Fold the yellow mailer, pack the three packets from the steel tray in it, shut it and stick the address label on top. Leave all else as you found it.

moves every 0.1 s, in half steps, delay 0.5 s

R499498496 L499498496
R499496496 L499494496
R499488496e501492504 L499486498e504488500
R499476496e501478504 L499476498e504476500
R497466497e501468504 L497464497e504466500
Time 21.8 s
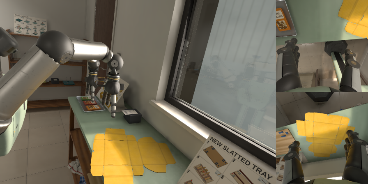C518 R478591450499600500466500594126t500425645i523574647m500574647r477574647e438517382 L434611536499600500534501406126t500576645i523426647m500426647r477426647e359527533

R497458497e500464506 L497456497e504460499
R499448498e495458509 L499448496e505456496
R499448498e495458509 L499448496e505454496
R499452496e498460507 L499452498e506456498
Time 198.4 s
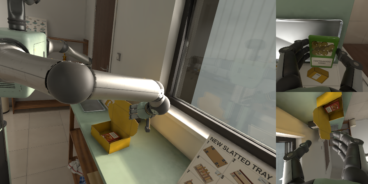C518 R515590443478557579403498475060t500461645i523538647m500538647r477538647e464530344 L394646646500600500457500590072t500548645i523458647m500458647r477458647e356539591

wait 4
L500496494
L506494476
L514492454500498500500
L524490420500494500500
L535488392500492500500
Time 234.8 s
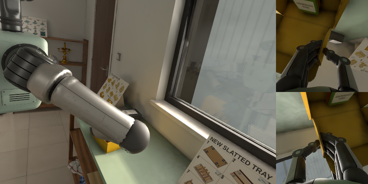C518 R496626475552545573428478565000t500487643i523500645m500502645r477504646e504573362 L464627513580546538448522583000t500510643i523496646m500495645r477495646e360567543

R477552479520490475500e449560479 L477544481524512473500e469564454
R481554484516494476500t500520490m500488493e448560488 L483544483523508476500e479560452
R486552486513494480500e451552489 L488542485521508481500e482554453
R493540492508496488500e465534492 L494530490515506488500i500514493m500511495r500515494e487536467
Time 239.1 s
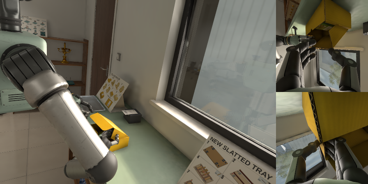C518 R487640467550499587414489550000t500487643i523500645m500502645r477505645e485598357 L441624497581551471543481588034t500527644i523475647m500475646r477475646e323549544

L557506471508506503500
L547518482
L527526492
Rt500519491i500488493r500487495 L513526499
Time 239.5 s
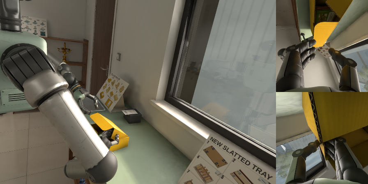C518 R487640467550499587414489550000t500487643i523500645m500502645r477505645e485598357 L450612485569567474565457562034t500527644i523475647m500475646r477475646e345542549

L505522502
L501512504
L500504500
hold
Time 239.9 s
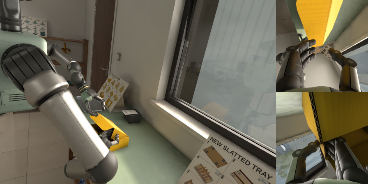C518 R487640467550499587414489549000t500487643i523500645m500502645r477505645e485598357 L461614480567570475569455556034t500527644i523475647m500475646r477475646e360544549

L499500498
hold
R499498498500500500500m500485491
hold
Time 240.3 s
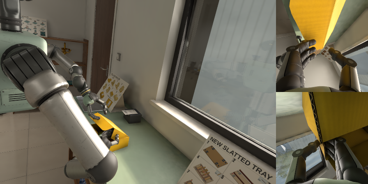C518 R487640467550499587414489549000t500487643i523500645m500502645r477505645e485598357 L462618481567570475569455557034t500527644i523475647m500475646r477475646e360546549

hold
R498502501
R499498498500500500500
hold
hold
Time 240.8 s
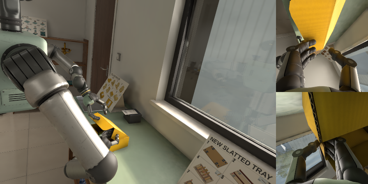C518 R488639466550499587414490550000t500487643i523499645m500502645r477505646e485598357 L462619481567570475569455557034t500527644i523475647m500475646r477475646e360546549

R497500499
hold
R499498498500500500500
hold
hold
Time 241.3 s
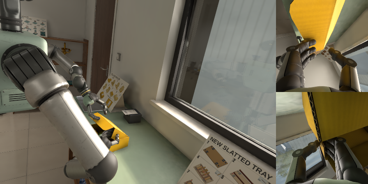C518 R488639466550499586414490550000t500487643i523500645m500502645r477505646e485598357 L462618481567570475569455557034t500527644i523475647m500475646r477475646e360546549

hold
R497502499t500511496i500493496m500491495r500492497
R496508500499498503500t500502499i500499499m500498499r500499499
R494510500498498505500t500499500i500501500m500501500r500501500e496500491
R496508501
R498504501499498503500i500501500m500501500r500501500
Rt500500499i500501500m500501500r500501500
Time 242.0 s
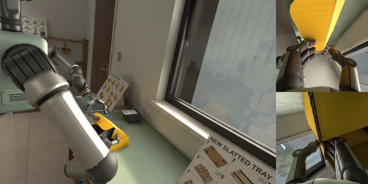C518 R488639466550499586414491550000t500487643i523500645m500502645r477505646e485598357 L462618481567570475569455557034t500527644i523475647m500475646r477475646e360546549

R498500501t500497500i500504500m500504500r500504500
Rt500490500i500512500m500511500r500511500
Rt500485501i500516501m500516501r500515501
Rt500485501i500517502m500517501r500514501
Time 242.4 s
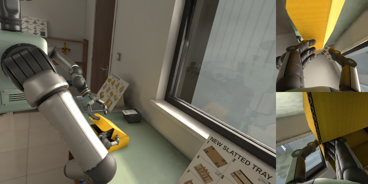C518 R487641466549501587414489549002t500485644i523501645m500504646r477506646e484598356 L462618481567570475569455557034t500527644i523475647m500475646r477475646e360546549

Rt500492500i500514501
Rt500498501r500505500
Rt500501500i500505500m500503500
R497498497t500502500e495504493
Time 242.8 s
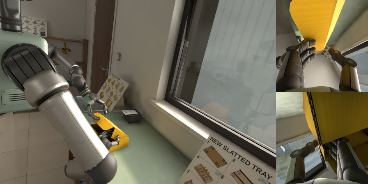C518 R487641467549501587413489549018t500477644i523511645m500513646r477515646e484598356 L462618481567570475569455557034t500527644i523475647m500475646r477475646e360546549

R496498495t500503500e491506488
R495498493t500503500e491504488
R494498490498498501500e496498480
R491498478493490503500e509480462
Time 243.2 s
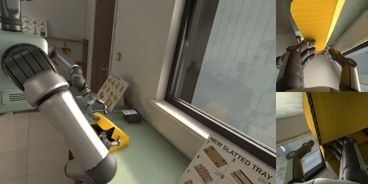C518 R487641467549501587413489549037t500470645i523524646m500524647r477524647e484598356 L462618481567570475569455557034t500527644i523475647m500475646r477475646e360546549

R491494465487480505500
R491490450482468509500
R496486441477458511500
R507480435471450514500
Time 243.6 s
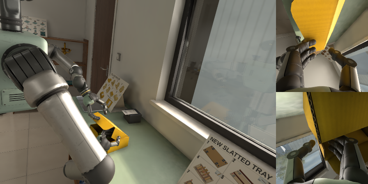C518 R486641466549502587413489548035t500472645i523525646m500525647r477525647e483598353 L462618481567570475569455557034t500527644i523475647m500475646r477475646e360546549

R516474442464452517500
R527466464455466518500
R532460488448484514500
R536456509442498512500
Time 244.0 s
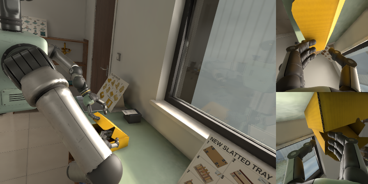C518 R484639456528516595405489530034t500473645i523525646m500525647r477525647e492582338 L462618481567570475569455557034t500527644i523475647m500475646r477475646e360546549

R534456521443506508500
R538454526442510506500
R538456526442510506500
R540456531440512506500e566450640
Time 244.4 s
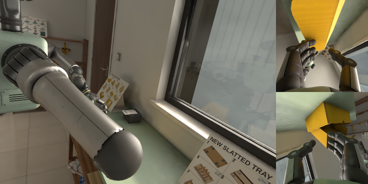C518 R489633448502547589402483511034t500473645i523525646m500525647r477525647e497554324 L462618481567570475569455557034t500527644i523475647m500475646r477475646e360546549

R543456537438516507500e558440675
R532468554449526512500
R516488580464536518500
R503510595478544521500e502488652
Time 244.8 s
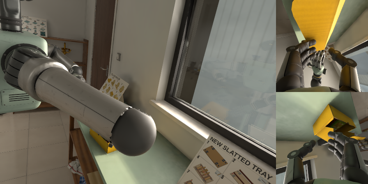C518 R496626452502578562404485523034t500473645i523525646m500525647r477525647e505546336 L462618481567570475569455557034t500527644i523475647m500475646r477475646e360546549

R498522604490550523500
R496526605495550521500
R495526603495550521500
R497526600495548521500
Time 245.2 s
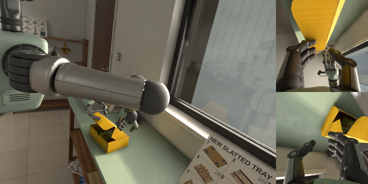C518 R503621463501595531411487544034t500473645i523525646m500525647r477525647e514537370 L462619481567570475569455557034t500527644i523475647m500475646r477475646e360546549

R495530603498550522500
R494544584495542521500
R491560559490530523500
R489574528487516522500
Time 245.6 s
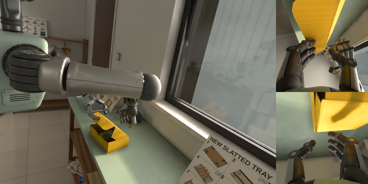C518 R503627485495597525437478574034t500473645i523525646m500525647r477525647e510540396 L462618481567570475569455557034t500527644i523475647m500475646r477475646e360546549

R487582501486504519500
R486564486490500513500
R483534483
R486516480500500500500
